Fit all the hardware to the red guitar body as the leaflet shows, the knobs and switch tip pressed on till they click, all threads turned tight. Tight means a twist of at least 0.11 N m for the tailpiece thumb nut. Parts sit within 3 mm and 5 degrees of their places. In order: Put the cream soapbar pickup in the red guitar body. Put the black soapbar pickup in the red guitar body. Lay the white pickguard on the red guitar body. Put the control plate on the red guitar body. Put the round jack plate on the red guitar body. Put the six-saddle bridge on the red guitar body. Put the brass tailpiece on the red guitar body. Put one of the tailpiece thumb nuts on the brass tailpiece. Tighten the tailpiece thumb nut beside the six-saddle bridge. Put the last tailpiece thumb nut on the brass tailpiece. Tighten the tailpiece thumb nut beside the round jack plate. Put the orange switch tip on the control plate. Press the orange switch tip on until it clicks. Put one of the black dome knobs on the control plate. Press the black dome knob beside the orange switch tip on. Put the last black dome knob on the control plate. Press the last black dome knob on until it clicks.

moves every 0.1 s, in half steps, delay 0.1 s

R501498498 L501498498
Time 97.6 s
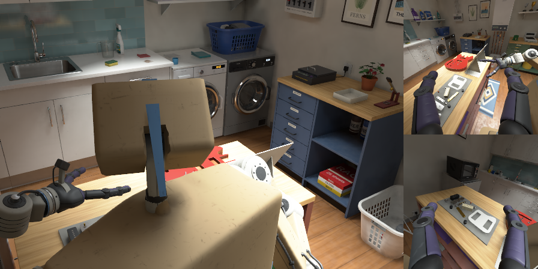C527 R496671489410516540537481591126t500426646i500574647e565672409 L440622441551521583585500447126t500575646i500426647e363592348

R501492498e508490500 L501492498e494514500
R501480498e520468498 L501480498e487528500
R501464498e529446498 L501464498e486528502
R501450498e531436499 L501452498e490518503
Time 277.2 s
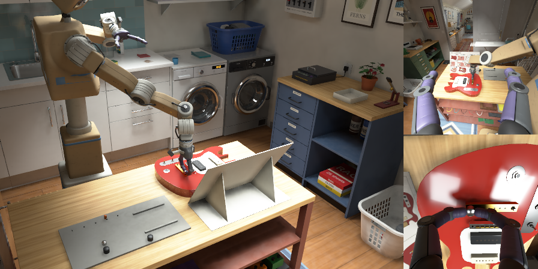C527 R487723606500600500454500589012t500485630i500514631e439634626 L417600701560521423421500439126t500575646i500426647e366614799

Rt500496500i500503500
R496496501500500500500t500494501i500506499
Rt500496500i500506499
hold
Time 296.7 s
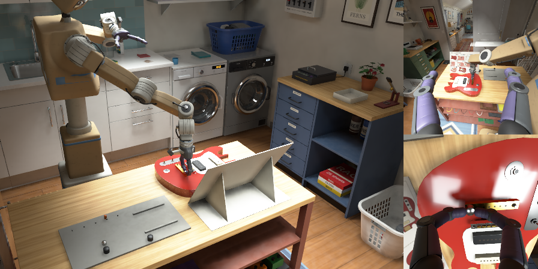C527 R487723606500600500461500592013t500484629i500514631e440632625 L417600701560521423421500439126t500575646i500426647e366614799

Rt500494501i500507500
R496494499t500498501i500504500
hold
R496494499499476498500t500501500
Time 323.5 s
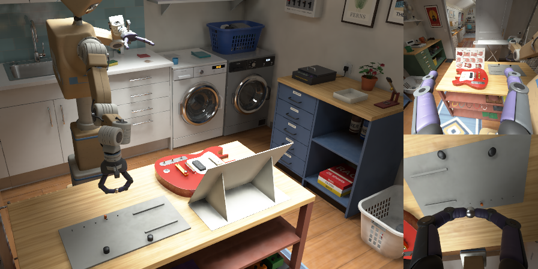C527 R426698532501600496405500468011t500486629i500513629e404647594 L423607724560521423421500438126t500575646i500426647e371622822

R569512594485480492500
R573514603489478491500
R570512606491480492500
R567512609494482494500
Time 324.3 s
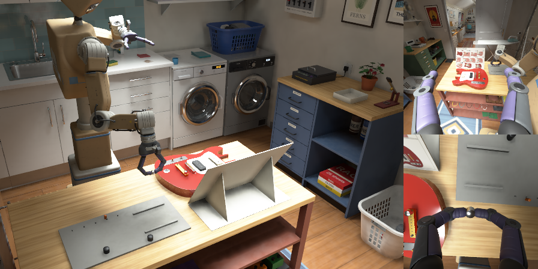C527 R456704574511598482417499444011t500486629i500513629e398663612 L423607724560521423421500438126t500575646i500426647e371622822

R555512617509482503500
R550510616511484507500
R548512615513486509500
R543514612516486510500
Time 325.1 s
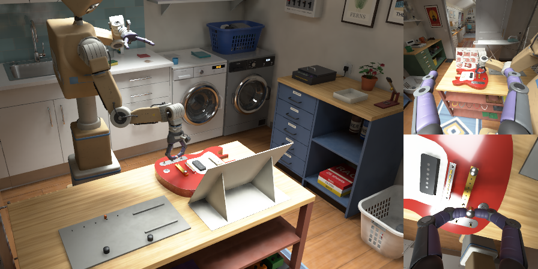C527 R477713620501600497431499427011t500486629i500513629e414663628 L424607724560521423421500438126t500575646i500426647e372622822

R499524511
R497506503
hold
hold
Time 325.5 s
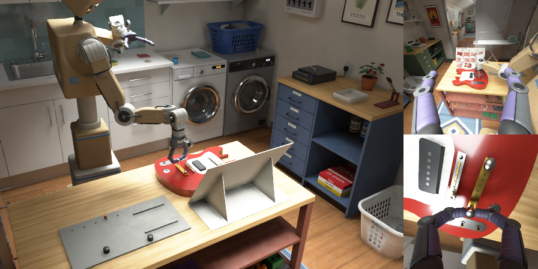C527 R478720623500600500432500427011t500486629i500513629e416664634 L423607724560521423421500438126t500575646i500426647e372622822

hold
hold
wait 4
R493504498
R491512497
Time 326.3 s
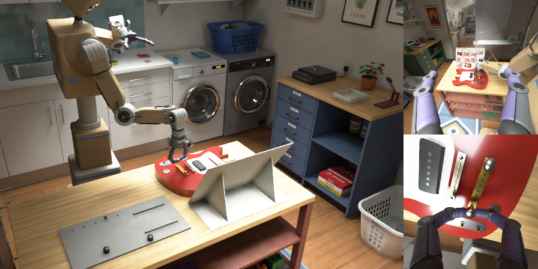C527 R478720623500600500432500427011t500486629i500513629e416664634 L423607724560521423421500438126t500575646i500426647e372622822

R491512499
R496506499
R498504501500500500500
R498504501
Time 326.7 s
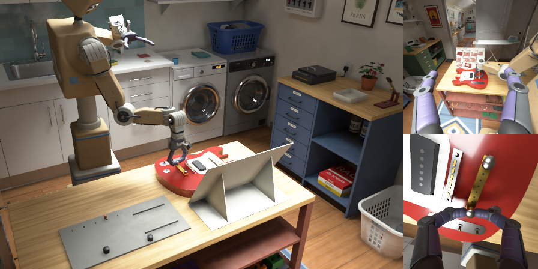C527 R477723623500600500432500427011t500486629i500513629e416665636 L423607724560521423421500438126t500575646i500426647e372622822

R496502501
hold
hold
hold
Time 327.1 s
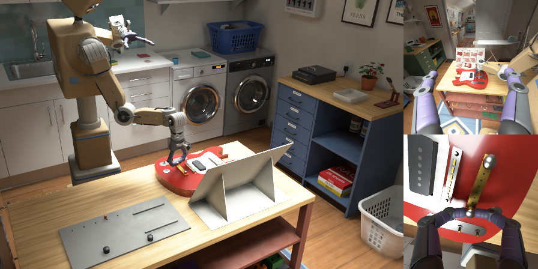C527 R477724623500600500432500427010t500486629i500513629e416665637 L423607724560521423421500438126t500575646i500426647e372622822

R498498501
R498498501500506500500
R498496501500542500500
R498496499500582500500
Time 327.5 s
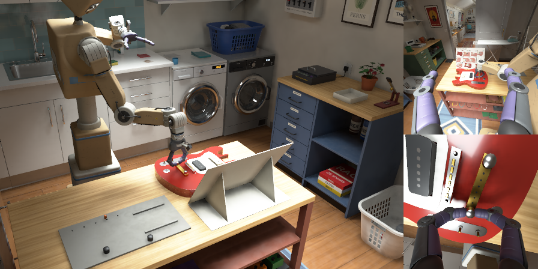C527 R477724623500600500428500431011t500486629i500513629e416665637 L423607724560521423421500438126t500575646i500426647e372622822

R498496499500600500500
R498496501500602500500e520490504
R498496501500602500500e509496503
R499496498500602500500e507496502
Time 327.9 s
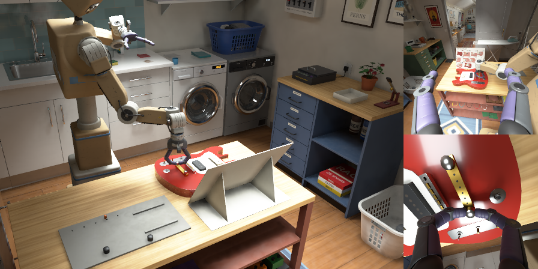C527 R477724623500600500400500498011t500486629i500513629e419663637 L424607724560521423421500438126t500575646i500426647e372622822

R499496498500602500500e509496501
R499496498500602500500
R499496498501602502500e516490504
R499494498501598502500
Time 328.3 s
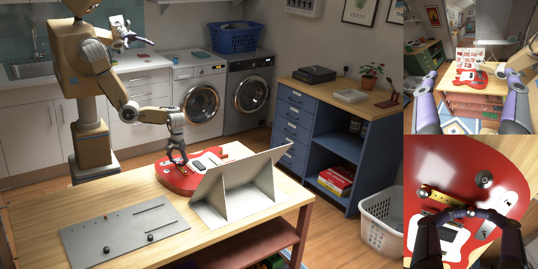C527 R477724623500600500426500567011t500486629i500513629e421662638 L423607725560521423421500438126t500575646i500426647e372622822

R499494498500562500500
R499496498500522500500
hold
hold
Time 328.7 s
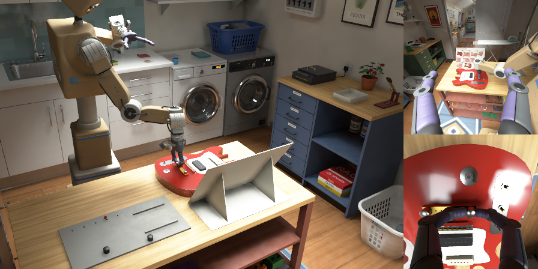C527 R477724623500600501456499590011t500486629i500513629e423661638 L423607725560521423421500438126t500575646i500426647e372622822

Rt500505498i500489495
Rt500502499i500496498
Rt500499500i500501500
Rt500497500i500503500
Rt500494500i500504499
Rt500494500i500505500
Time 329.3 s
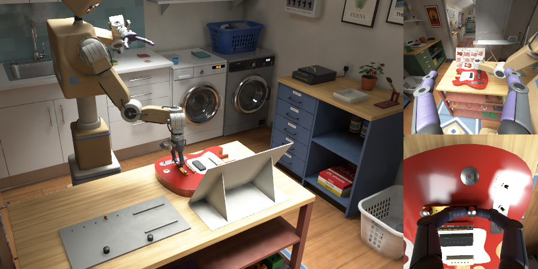C527 R477724623500600501455499590017t500483630i500517630e423661638 L423607724560521423421500438126t500575646i500426647e372622822

Ri500505500
Ri500503501
R496496501500492500500i500501501
R496496501500454500500
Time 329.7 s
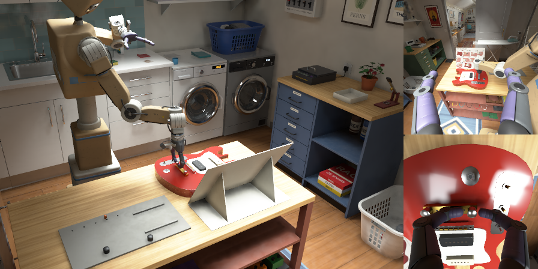C527 R477724623500600501455499589026t500479629i500521630e423661638 L423607724560521423421500438126t500575646i500426647e372622822

R496496501499414498500i500499500
R496496501499396498500
R496496501499390498500
R496496501499392498500
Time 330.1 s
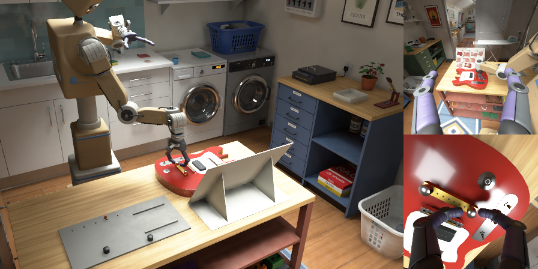C527 R477724623499600500411499545025t500479629i500521631e419663637 L423607724560521423421500438126t500575646i500426647e372622822

R496496501502392499500
R498496501502388499500
R498496501499388498500
R496496501499392498500
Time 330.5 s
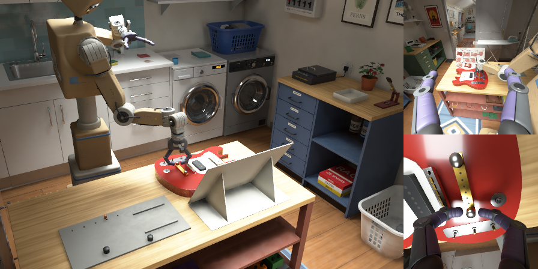C527 R477724623499600500410499456025t500479629i500521631e414665637 L423607724560521423421500438126t500575646i500426647e372622822

R496496501501390498500
R496498501501390498500
R498498501501390498500
R498496499500392500500
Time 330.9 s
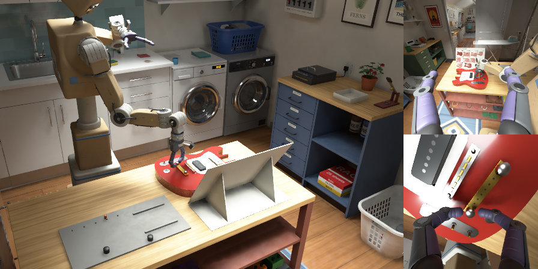C527 R477724623500600500462500408025t500479629i500521631e412666638 L423607724560521423421500438126t500575646i500426647e372622822

R498496501500390500500
R498496501502390499500
R498496501502390499500
R496496501499390498500
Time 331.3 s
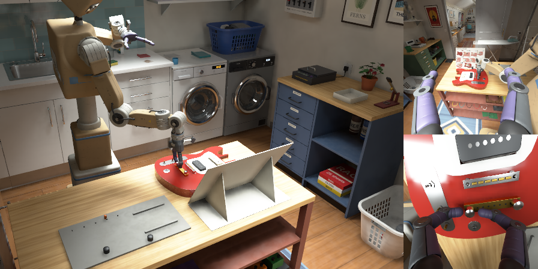C527 R477724623499600500542501409025t500479629i500521631e411667639 L423607724560521423421500438126t500575646i500426647e372622822

R496496501499390498500
R498496501502390499500
R498498501502390499500
R498498501500388500500
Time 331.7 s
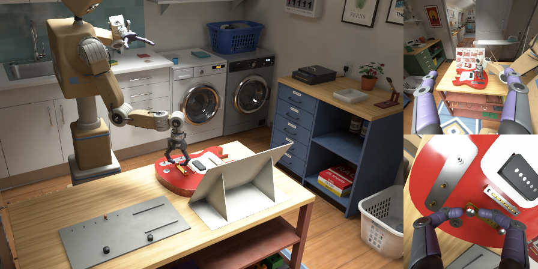C527 R477724623500600500595500469025t500479629i500521631e411667639 L423607724560521423421500438126t500575646i500426647e372622822

R496496501500390500500
R498496499500392500500e522490495
R498496501500390500500
R498496501500390500500
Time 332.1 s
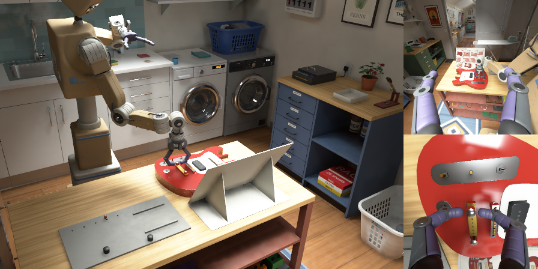C527 R477724623500600500587500549025t500479629i500521631e413666639 L423607724560521423421500438126t500575646i500426647e372622822

R498496501502390499500
R496496501502390499500
R496496501500390500500
R498496499500392500500
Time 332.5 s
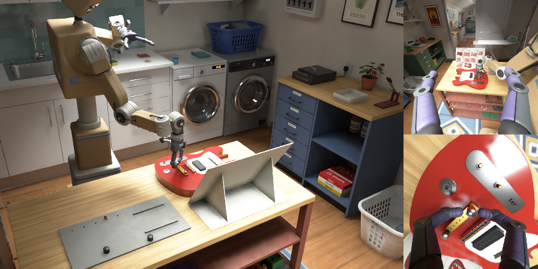C527 R477724623500600501523499597025t500479629i500521631e417664638 L423607724560521423421500438126t500575646i500426647e372622822

R498496501500392500500e510494493
R498496501500392500500e502498499
R496496501500400500500e502498499
R496494501500434500500
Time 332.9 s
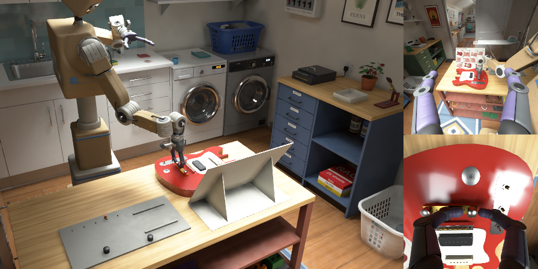C527 R477724623500600501445499584025t500479629i500521631e419663636 L423607724560521423421500438126t500575646i500426647e372622822

hold
hold
hold
hold
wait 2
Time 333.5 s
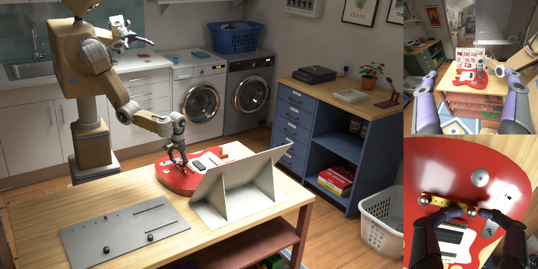C527 R477724623500600501431499572025t500479629i500521631e420663636 L423607724560521423421500438126t500575646i500426647e372622822

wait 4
R496492501t500510501i500495500
R494488502498500499500
Rt500504500i500495500
Rt500497499i500495500
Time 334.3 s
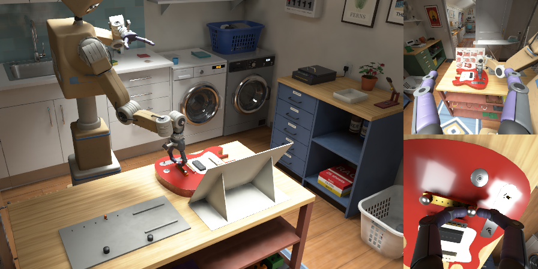C527 R477723623500600500431500572014t500486631i500517631e420663637 L424607724560521423421500438126t500575646i500426647e372622822

Rt500499498i500498499
R497496503500506500500t500503497i500493496e494502502
R498496501500544500500t500508496i500489493e485508507
R498496501500586500500t500508496i500487493
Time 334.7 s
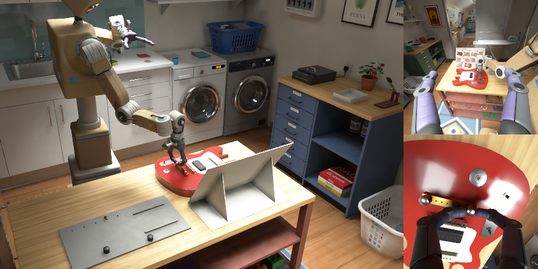C527 R477723623500600500441500581012t500485629i500514630e418664638 L423607724560521423421500438126t500575646i500426647e372622822

R498494501499606498500t500508496
R498494501499610498500
R498496501499606498500i500487493
R498496501500606500500t500508496
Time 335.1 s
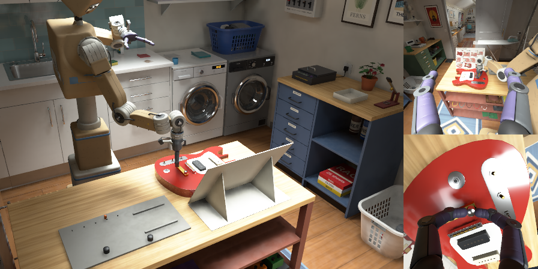C527 R477723623500600500507500600011t500486629i500514630e415665640 L423607724560521423421500438126t500575646i500426647e372622822

R498496501500608500500
R498496501499608498500
R498496501499610498500
R498496501500610500500
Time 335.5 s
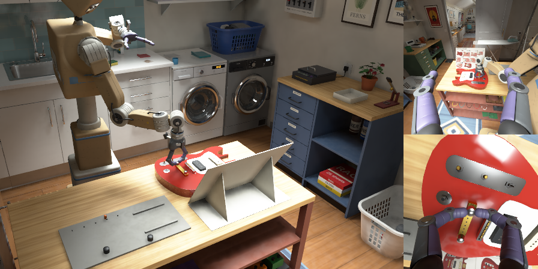C527 R477723623500600500578500563011t500486629i500514630e412667640 L423607724560521423421500438126t500575646i500426647e372622822

R498496499500608500500
R498496499499608498500
R498496499499608498500
R498496499500608500500
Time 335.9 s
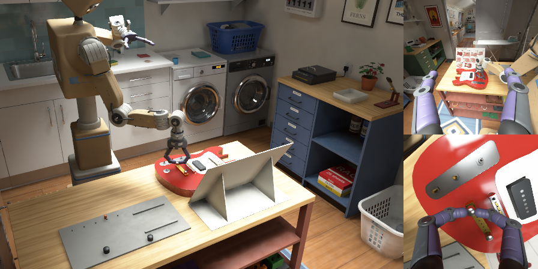C527 R477723623500600500599500487011t500486629i500514630e410667639 L424607725560521423421500438126t500575646i500426647e372622822

R498496499500608500500
R498496499500610500500
R496496499499608498500
R496496499499610498500
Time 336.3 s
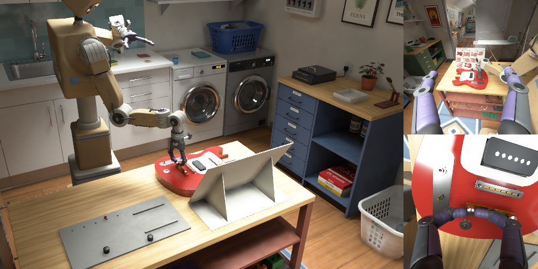C527 R477723623500600500558500418011t500486629i500514630e411667638 L423607724560521423421500438126t500575646i500426647e372622822

R496496499500608500500
R496496499500610500500
R496496499500610500500
R496496499500610500500
